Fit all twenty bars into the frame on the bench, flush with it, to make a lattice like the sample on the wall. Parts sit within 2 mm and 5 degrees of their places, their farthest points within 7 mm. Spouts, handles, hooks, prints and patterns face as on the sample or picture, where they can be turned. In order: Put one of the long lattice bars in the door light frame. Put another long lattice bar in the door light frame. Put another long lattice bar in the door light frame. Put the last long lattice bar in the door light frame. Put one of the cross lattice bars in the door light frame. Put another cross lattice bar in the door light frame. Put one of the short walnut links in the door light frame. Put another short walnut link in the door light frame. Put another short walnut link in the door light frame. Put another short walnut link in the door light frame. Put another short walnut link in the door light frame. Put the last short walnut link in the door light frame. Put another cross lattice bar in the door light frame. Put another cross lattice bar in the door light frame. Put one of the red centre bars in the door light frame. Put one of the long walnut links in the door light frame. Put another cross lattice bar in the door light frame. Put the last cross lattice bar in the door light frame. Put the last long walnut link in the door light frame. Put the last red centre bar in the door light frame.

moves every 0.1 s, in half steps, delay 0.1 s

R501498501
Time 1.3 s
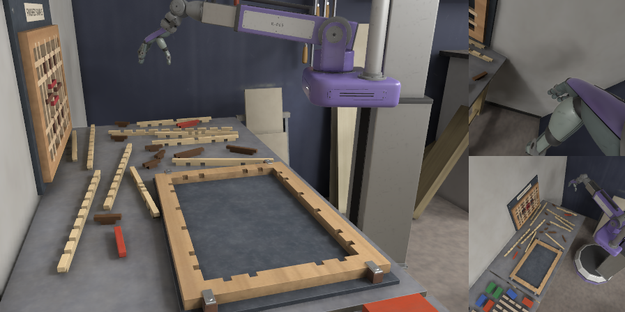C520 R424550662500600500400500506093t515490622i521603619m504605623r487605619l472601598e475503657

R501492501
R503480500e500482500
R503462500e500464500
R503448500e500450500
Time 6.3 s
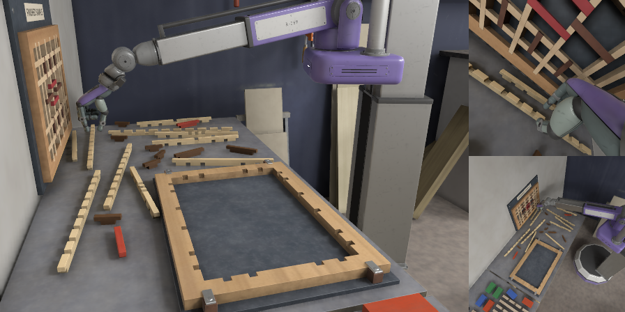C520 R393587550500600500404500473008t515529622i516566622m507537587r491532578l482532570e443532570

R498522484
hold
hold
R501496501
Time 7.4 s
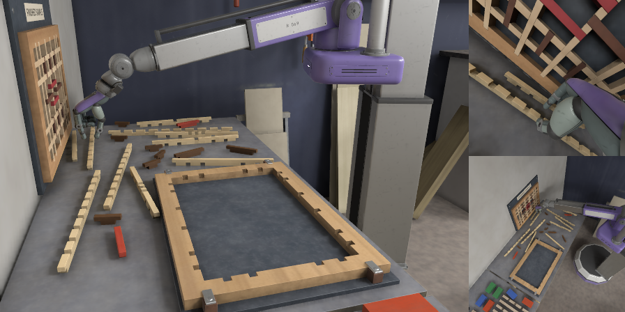C520 R392591546500600500404500472008t515529622i516566622m507537587r491532578l482532570e441536567

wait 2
R503514503500498500500
R506530503t500503500i500503501
R504532501t500507499i500500501
R504520501t500506500i500498500
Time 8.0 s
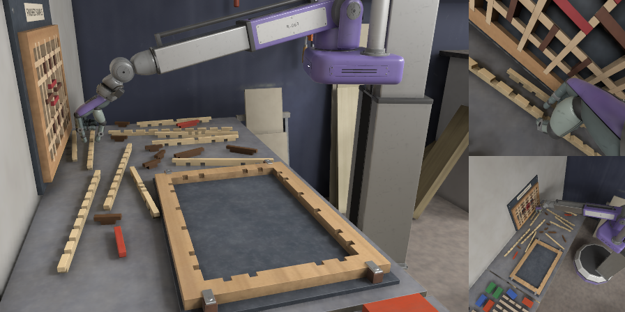C520 R393595546500600500404500472007t515530622i515567623m507537587r491532578l482532570e441538567

R501506501t500505500i500495500
Rt500504500i501495499
Rt500504500i501495499
Rt500504500
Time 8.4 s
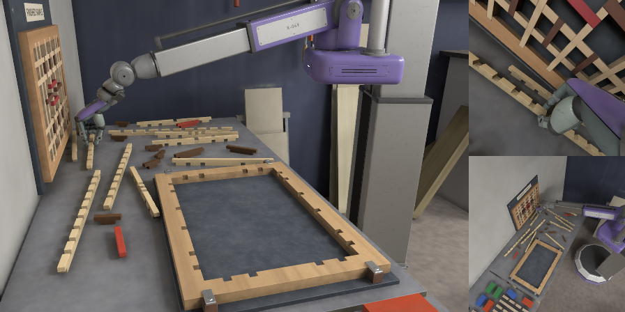C520 R393597546500600500404500472000t515536622i516562622m507537587r491532578l482532570e441540567

Rt500501499i499504501
Rt501506497i500499500m500499497r500499497l501500498
Rm500498496r500499496l501499496
Rt500506498i500495499m500498496r500499496l502499496
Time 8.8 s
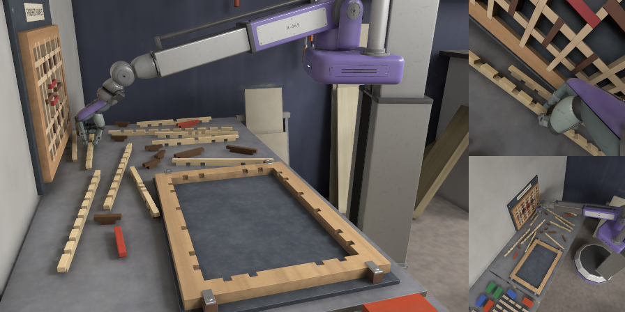C520 R393597546500600500404500472000t516539621i516564622m507536586r492531577l482532569e441540567

Ri501494499m500498496r500499496l502499496
Rm500498496r500499496l502500496
Rt500506498m500498496r500499496l501500497
Rt500507498m500499496r500499496l501500497
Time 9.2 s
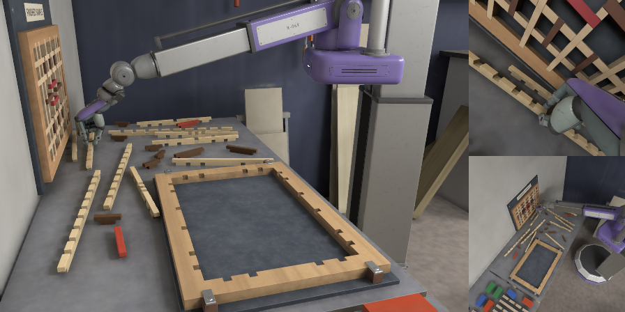C520 R393597546500600500404500472000t516539621i516562622m507534581r492530572l483531564e441540567

Rt500508498m500499496r500499496l500500498
R501486501i500495499m500499496r500499496l500500498
R501464501m500499496
R511440494
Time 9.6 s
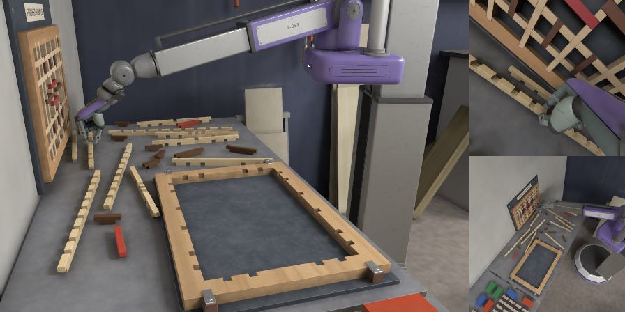C520 R393595546500600500404500472000t515539622i516562622m507533578r492529568l483531560e441540567

R528428483
R551434466t501507497m500500498r500501498
R572450447501500501500
R587470434
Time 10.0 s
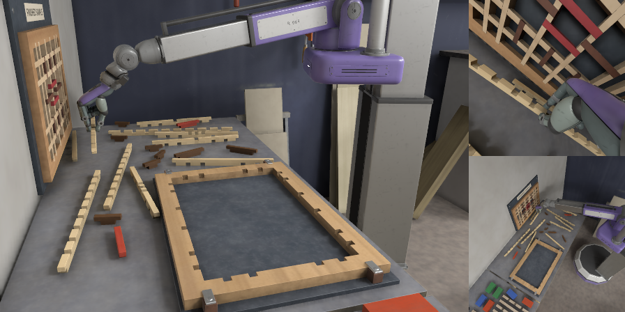C520 R399583542500600500404500472000t515539622i516562622m507533575r492529567l483531560e446530564

R594486430
R596494429499502501500
R594498430
R594498430
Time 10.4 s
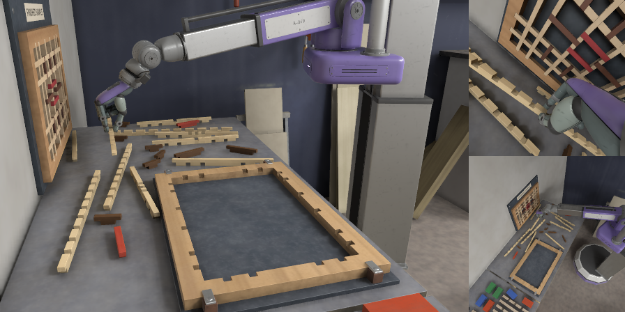C520 R417581527498600500404498472000t515539622i516562622m507533574r492529567l483531560e463526552

R596498429500500500500
R596498429
R596498429501500501500
R593498429
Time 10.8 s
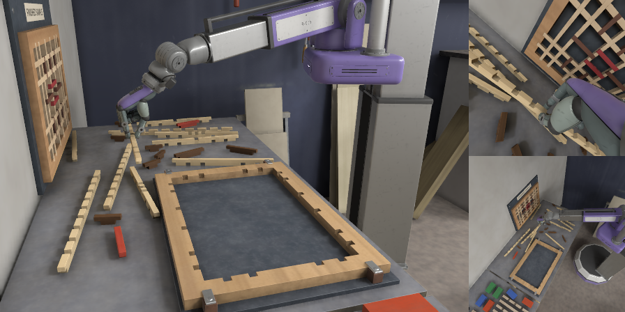C520 R436581513498600501404498473000t515539622i516562622m507533574r492529567l483531560e480526540

R593498429
R594498430
R594498430499502501500
R594498430
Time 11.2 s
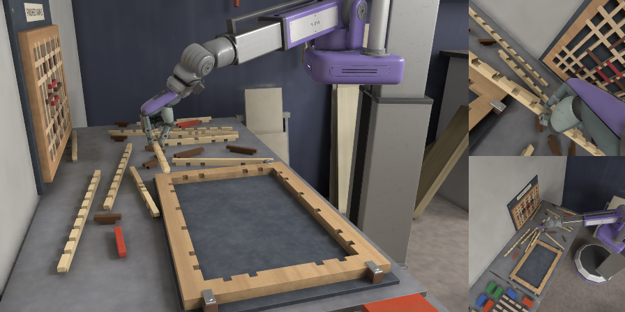C520 R454581498497600501404497473000t515539622i516562622m507533574r492529567l483531560e497527528

R594498427
R593498429
R594498430500500500500
R594498430
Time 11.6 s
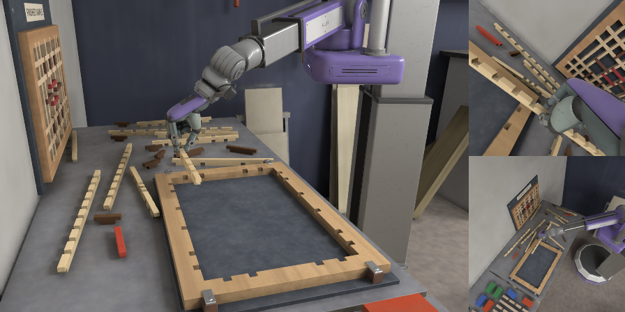C520 R472581483496600501404496474000t515539622i516562622m507533574r492529567l483531560e513527516

R596498429
R593498429500500500500
R594498427
R593498429499500501500
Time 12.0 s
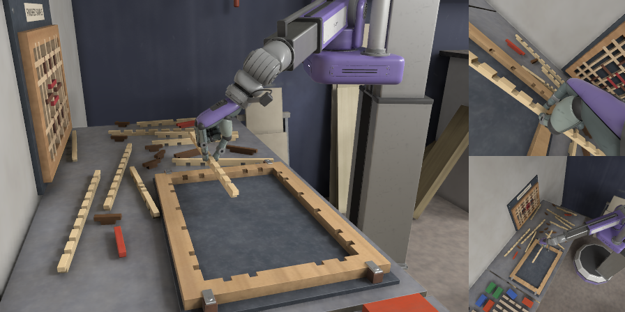C520 R491581469495600501404496474000t515539622i516562622m507533574r492529567l483531560e529527503

R594498430
R593498431500500500500
R593500429500500500500
R591502430
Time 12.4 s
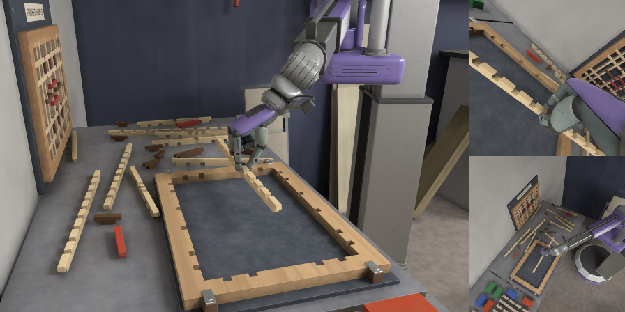C520 R510581454494600501403495474000t515539622i516562622m507533574r492529567l483531560e545527490

R591502430500502500500
R587506434
R576510443500500500500
R553518460
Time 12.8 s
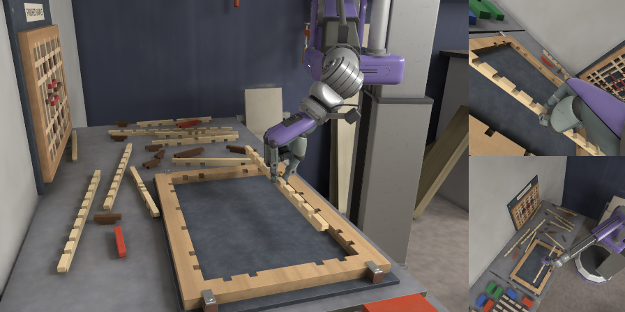C520 R527582440494600502403494475000t515539622i516562622m507533574r492529567l483531560e560529476

R527526479500500500500
R510526493
R501516501
hold
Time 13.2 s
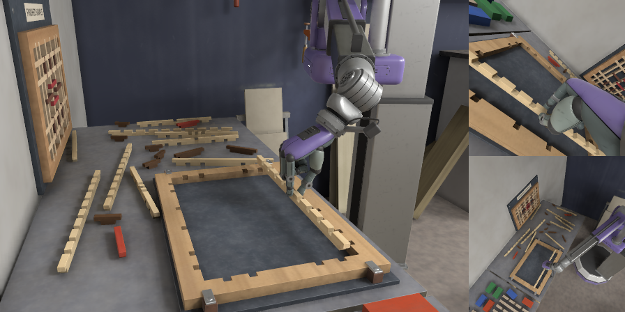C520 R533587436493600502403494475000t515539622i516562622m507533574r492529567l483531560e566533470

Rt502508497r499500498
hold
hold
hold
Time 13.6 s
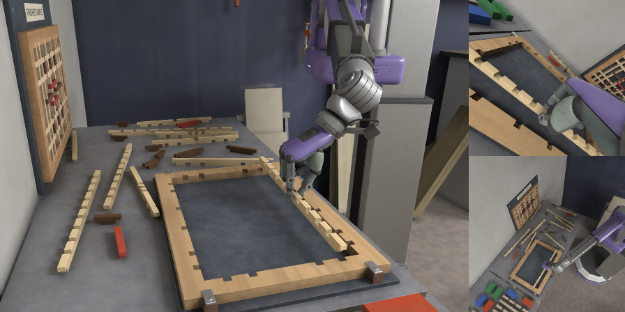C520 R533587436493600502403494475000t516539622i516562622m507533574r492529567l482531560e566534470

R497498500
hold
hold
R499498501
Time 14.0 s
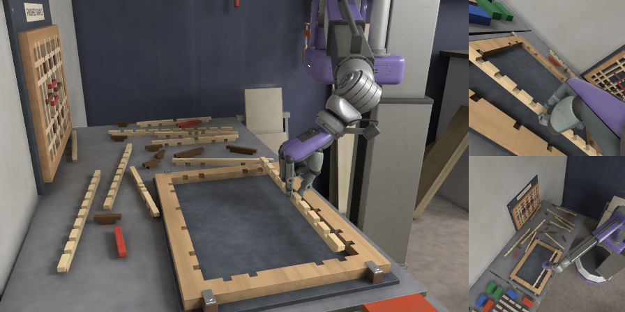C520 R532587436493600502403494475000t516539622i516562622m507533574r492529567l482531560e566534470

hold
hold
R500502503500498500500
R500506503500496497500
R499508504501494496500
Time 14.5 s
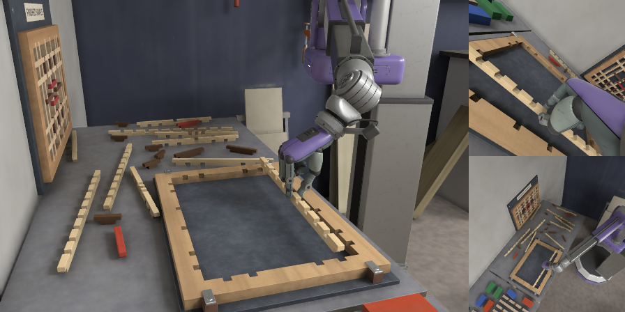C520 R532588436493600502403494475000t516539622i516562622m507533574r492529567l482531560e566534470

R499508504
R500510503501498499500
R501512501
R500510500
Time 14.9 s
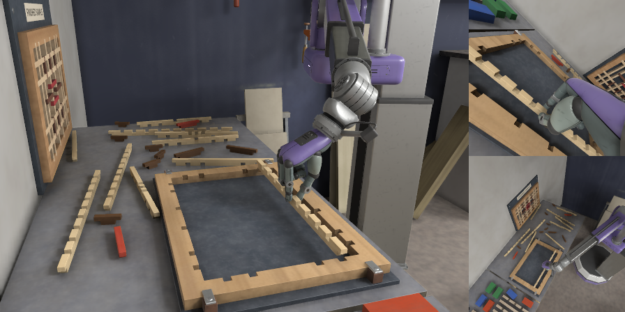C520 R532590436495600502404496472000t516539622i516562622m507533574r492529567l482531560e565535471

R499508501
hold
hold
hold
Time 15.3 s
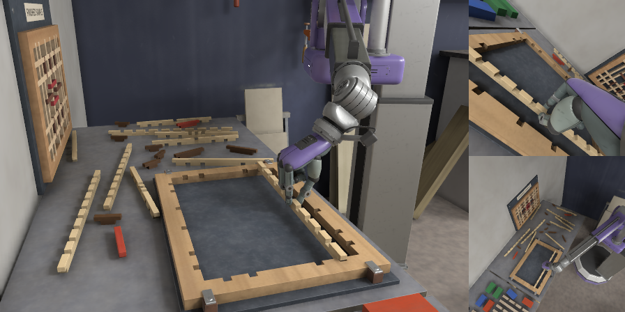C520 R532592436495600503404496472000t516540622i516562622m507533574r492529567l482531560e565537471

R500502503497500500500t501518493i502485496m500500501r500501500l501500502
R500506503496500501500t504531483i506470488
R500510503497500503500t507540472i509458478m500500499r500500498l501500500
R500512503499500504500m500500497r500500496l501500498
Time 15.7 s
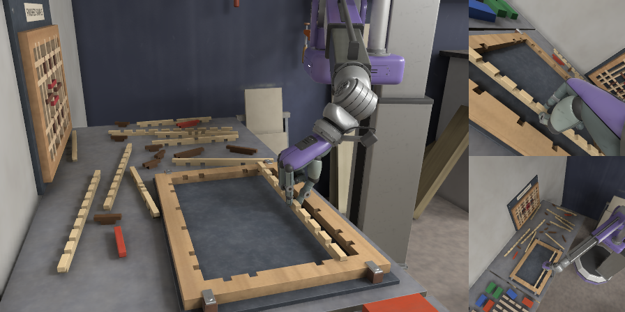C520 R533592436495600501404495472000t516541621i516562622m507533575r492530568l482531560e565537471

R500514503t506540472i509458477
R500518503500500503500t506539473m500499497r500499497l501500498
R499520501
R499520501
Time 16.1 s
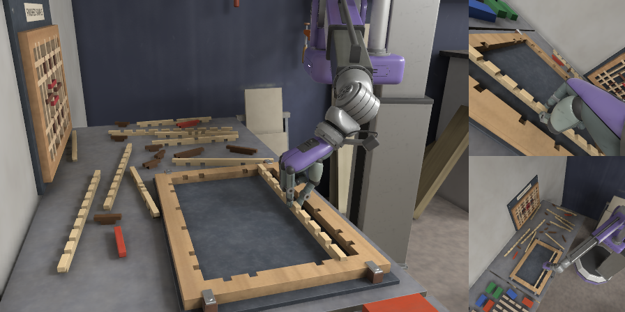C520 R533593436492600500404492472000t516542621i516562622m507533571r492529564l483530557e566539472

R499520501500500500500
R500520503
hold
hold
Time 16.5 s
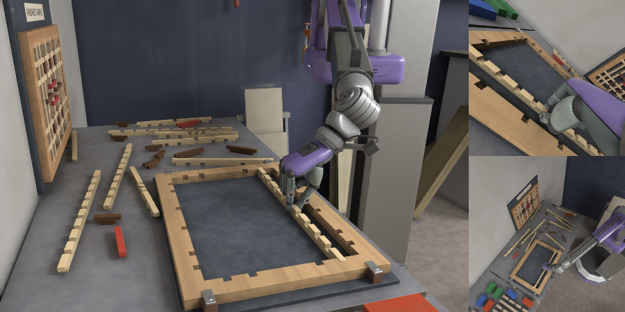C520 R533595436491600500404491472000t516542621i516562622m507532571r492529564l483530557e567541471

hold
R497504503501500493500
R496496501503500491500
R496490501501500493500
R497486503
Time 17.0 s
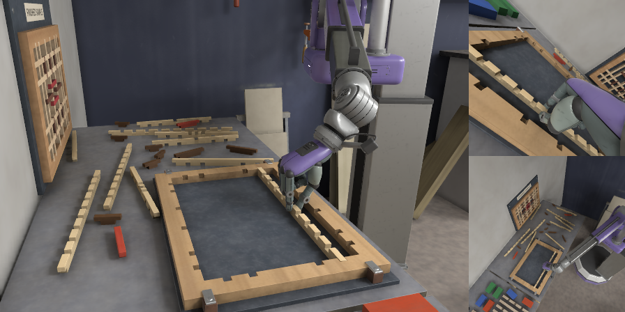C520 R533595436494600501404495472000t516542621i516562622m507532571r492529564l483530557e566540471

hold
R500490503
R503496503
R506502503
R506506503
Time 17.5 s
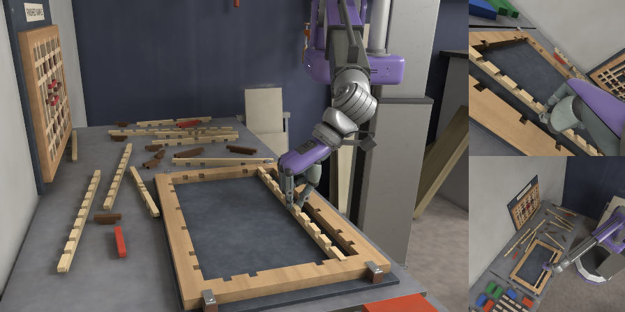C520 R533594436495600501404496472000t516542621i516562622m507532571r492529564l483530557e565539472

R503510503
R501514501
R500518503501500499500
R500518503
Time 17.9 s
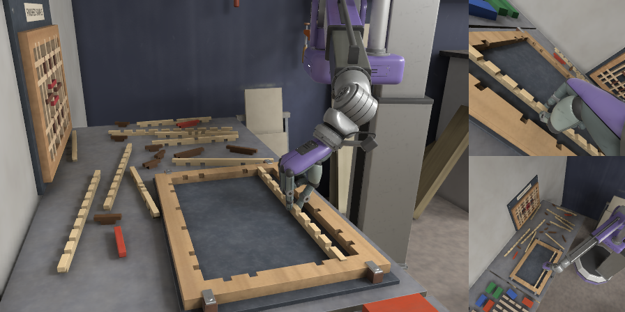C520 R533595436495600500404495472000t516543621i516563622m507532571r492529564l483530557e566540472

hold
hold
R500508503t504530482i507465485m500500499
R500502503t501511495i502488497
R500500503t500499500i500501500m500500501l500500501
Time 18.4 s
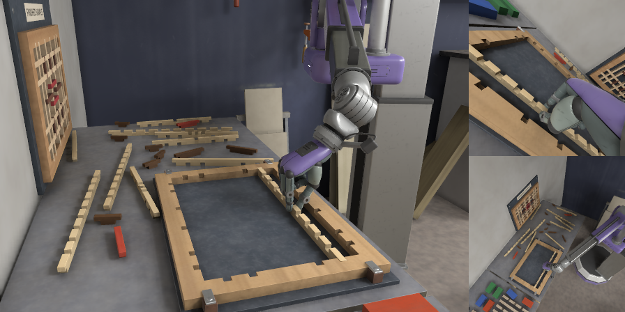C520 R533595436495600501404495472000t516543621i516563622m507532571r492529564l483530557e565540471

R500500503t500501500m500500501l500500501
Rt500501500l501500500
R500496503t500500499i500499500l501500500
R500476503t500498499i500501500m500500499
R497456509500498500500t500497499i500502500
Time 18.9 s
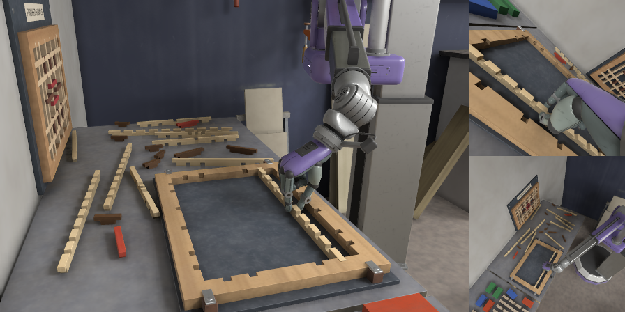C520 R533595436495600501404496472000t516541622i515566623m507533571r492529564l482530557e565540472

R482452536500492500500i500502500
R464464565500484500500t500494501m500501504r500500503l500500506
R450478588499478499500t500491501i500503500m500502510r499501510l500500505
R446486598499474499500i500502500m500501506l500501509
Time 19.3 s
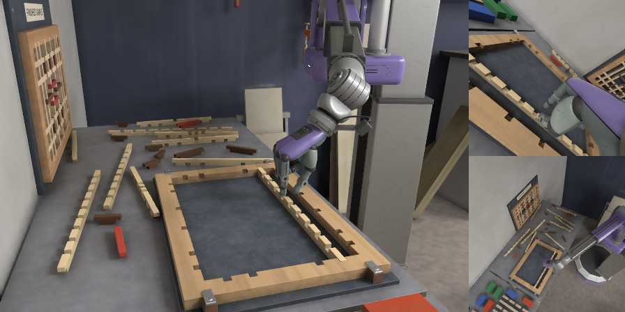C520 R531588440495600501405496469000t516538621i515567623m507533571r492529564l482530557e562533479

R444494602501472499500t499495501i499500500m500502509r499501505
R444496602501472499500m500502507r500502505l500502507
R443498601500474500500i500498500m499502507r500501503l500502505
R443498604500474500500i500497500r500501503l500501502
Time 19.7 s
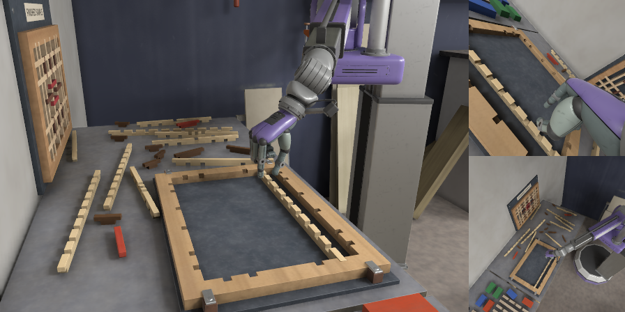C520 R519586462496600500414497450008t515529622i515569623m507535583r491530575l482531567e551531502

R443500604500472500500l500501502
R443498601500472500500i500499500
R441498602500472500500m500500501
R443498604501474499500
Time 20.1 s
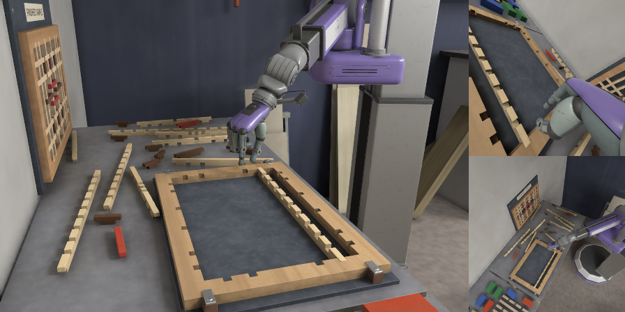C520 R508586482497600499425497434007t515529622i515566623m506536586r491531578l482532570e540530525

R443500604501474499500
R443498604501472499500
R443498604500472500500
R443498604500472500500
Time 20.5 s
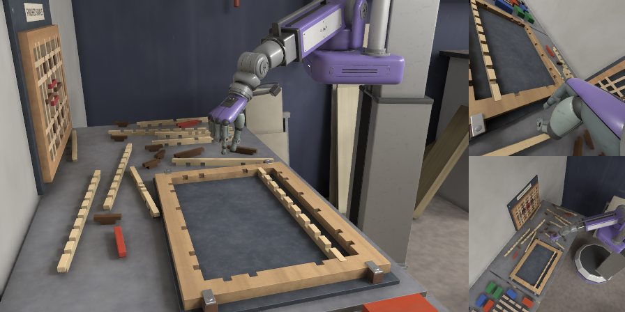C520 R497586502498600499438498422007t515529622i515566623m506536587r491531578l482532570e528529546

R443500601501472501500
R441498602503472500500
R444498602503472500500
R444498602501472499500
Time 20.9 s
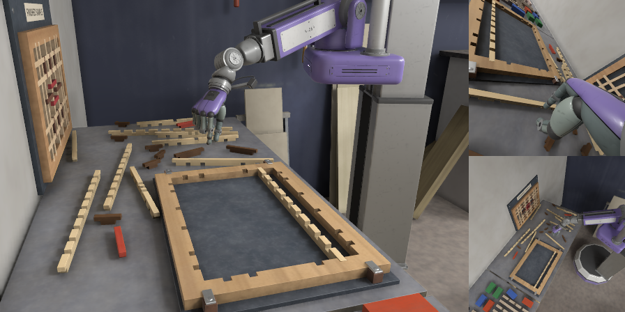C520 R486586522498600499454498411007t515529622i515566623m506536587r491531578l482532570e515529564

R444500602501472499500
R443498601503472500500
R443498601503472500500
R443498601503472500500
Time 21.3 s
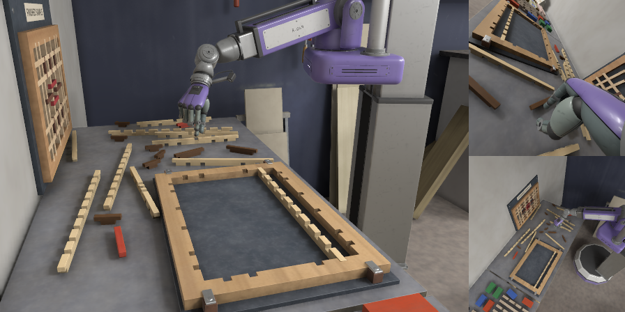C520 R474586543499600499471498404007t515529622i515566623m506536587r491531578l482532570e501529581

R444500602503474500500
R444502602503474500500
R444504602501472499500
R446508601501472499500
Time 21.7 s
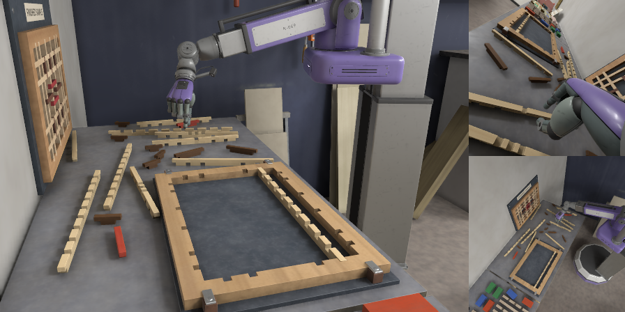C520 R463586563499600499489499401007t515529622i515566623m506536587r491531578l482532570e487530597

R450512591503476500500
R460516575503480500500
R472522551503486500500
R485526530503492500500
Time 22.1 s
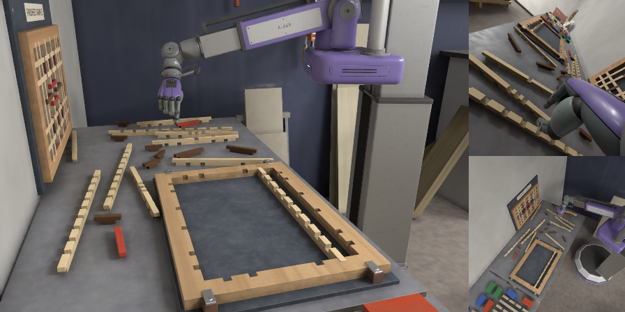C520 R453588580500600499506499400007t515529622i515566623m506536587r491531578l482532570e472532611

R494518514503496500500
hold
hold
hold
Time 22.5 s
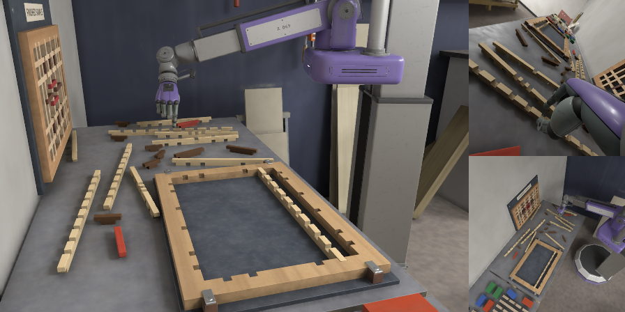C520 R451592584500600500510500401007t515529622i515566623m506536587r491531578l482532570e469535614

hold
hold
R503498500
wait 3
R501514501
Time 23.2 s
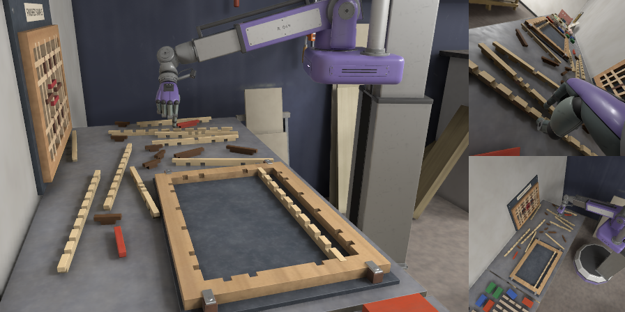C520 R451592584500600500510500401007t515529622i515566623m506536587r491531578l482532570e469535613

R500526503t500503500i500498500
R500528503t500506499i501495499
R501518501
Rt500505500
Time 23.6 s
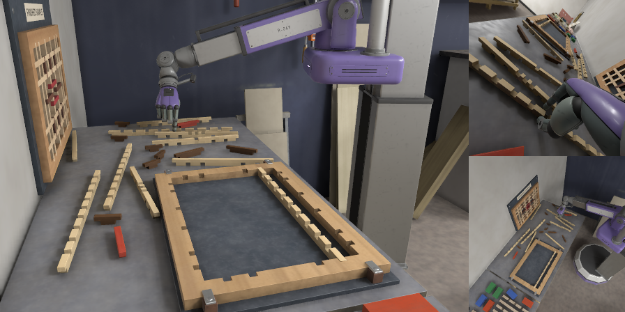C520 R451596584500600500510500401002t515533622i516563622m506536587r491531578l482532570e469538613

Ri499502500
Rt500503500i499504501
Rt500504500
Rt500505500i500501500
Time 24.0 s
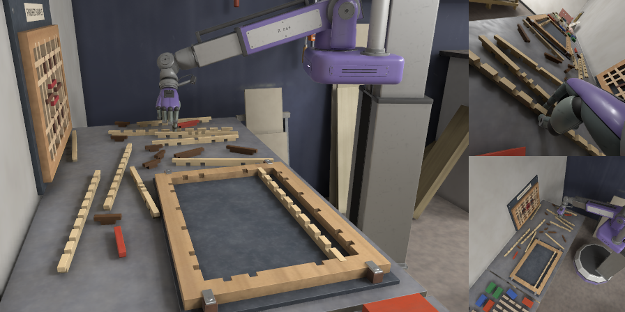C520 R451597584500600500510500401000t515537622i515564622m506536587r491531578l482532570e469539613

Ri500498500
Rt500505500
Rt500500499i500499500
Rt500504498i500501500m500500499
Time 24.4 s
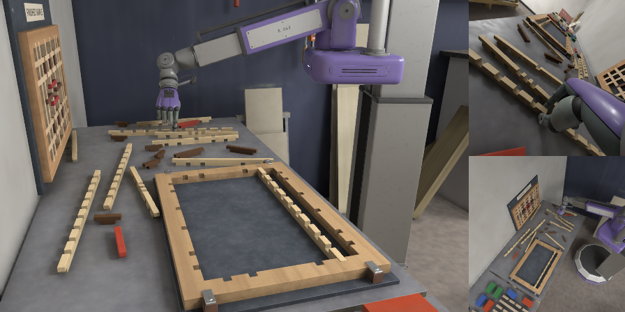C520 R451597584500600500510500401000t515539623i515564623m506536587r491531578l482532570e469539613

Rt501508496i501496499m501498496r500499496l501499498
Rm501498496l502499496
Rt500507498i501494499m500498496r500499496
Rm500498496r500499496l502499496
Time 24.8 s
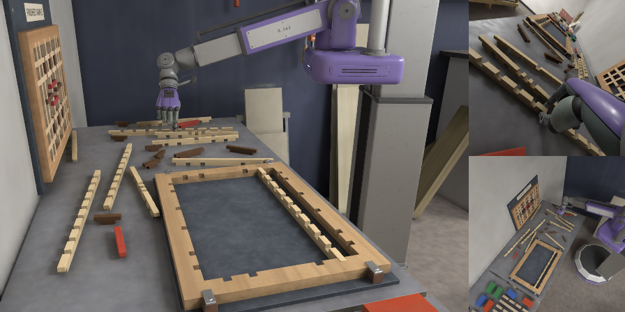C520 R451597584500600500510500401000t516541621i516564622m506536585r492530575l482531567e469539613

R501486501m500498496r500499496l501499496
R501464501m500498496r500499496
R507442493500502500500m500498496r500499496l501500498
R515430476499508499500m500498496r500499496l501501498
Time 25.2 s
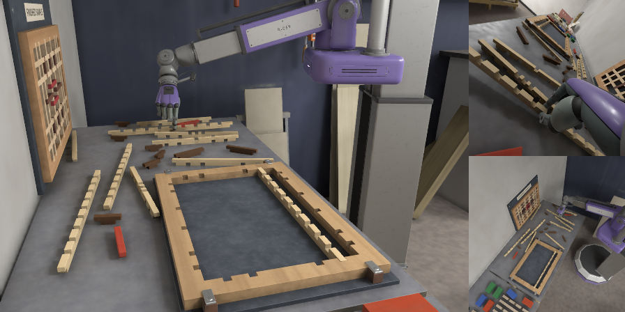C520 R451593584500600500510500401000t515540622i516564622m506535583r492529571l483530562e469537613

R529434447497514500500
R542450420497522500500m501499496r500500497
R550472403499526501500
R551486396499528501500m501499496r500500497
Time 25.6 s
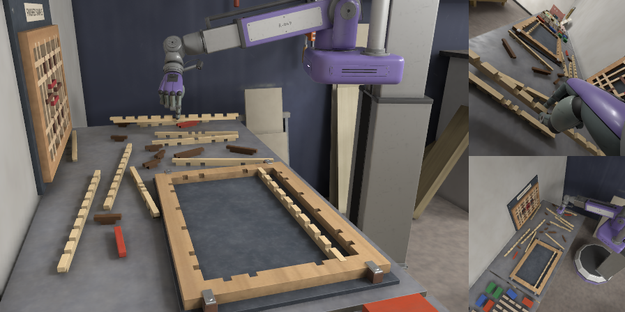C520 R457582572500600500499500400000t515540622i516564622m506534580r492529569l483531560e476527606

R553494395497528503500
R554498393496530501500m500499496
R554498393496530501500
R553498395496528501500m500499496
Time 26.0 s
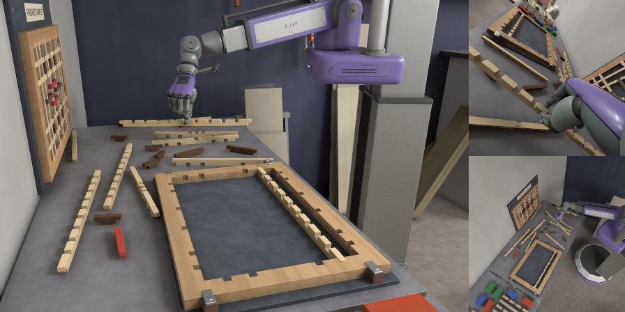C520 R467581551499600499479499402000t515541622i516564622m507534577r492529568l483531560e491525590

R554498396497528503500
R556500395497528503500
R554500393497528503500
R554500393496528501500
